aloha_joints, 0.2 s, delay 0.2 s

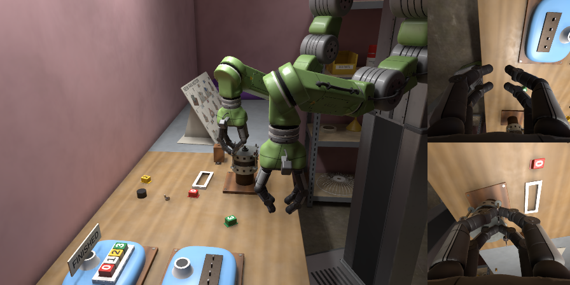R joints -24 15 19 79 100 165 161, 493 -33 149, -5 -9 -99, 82 -57 1, 0, tips 18 -8 146, 18 6 146, -18 5 147, -18 -6 146. L joints 20 -9 72 42 131 133 -90, 501 349 176, 0 0 -100, 93 -36 0, 20, tips 18 18 147, 18 -18 147, -18 -18 147, -18 18 147. Torso joints 806. Base. Camera 768 906 563, -20 -91 -37, -97 23 -4
[0.347, -0.158, 1.260, 0.740, 2.286, 2.324, -1.572, 0.16, 0.018, 0.018, 0.147, 0.018, -0.018, 0.147, -0.018, -0.018, 0.147, -0.018, 0.018, 0.147, -0.414, 0.264, 0.336, 1.383, 1.753, 2.884, 2.810, 0.00, 0.018, -0.008, 0.146, 0.018, 0.006, 0.146, -0.018, 0.005, 0.147, -0.018, -0.006, 0.146, 0.806, 0.000, 0.000, 0.000]

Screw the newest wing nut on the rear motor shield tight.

[0.347, -0.156, 1.259, 0.739, 2.286, 2.324, -1.572, 0.16, 0.018, 0.018, 0.147, 0.018, -0.018, 0.147, -0.018, -0.018, 0.147, -0.018, 0.018, 0.147, -0.413, 0.260, 0.343, 1.379, 1.754, 2.884, 2.808, 0.08, 0.019, -0.015, 0.145, 0.018, 0.015, 0.146, -0.018, 0.013, 0.147, -0.018, -0.014, 0.146, 0.806, 0.000, 0.000, 0.000]
